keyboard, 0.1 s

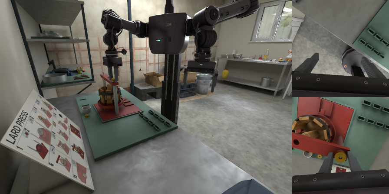R -186 181 764, 0 100 0, 79 0 -61, 37. L 242 186 597, 0 100 0, -87 0 49, 110. Base. Camera 451, 0 36 93, 100 0 0

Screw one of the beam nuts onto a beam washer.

R> z3
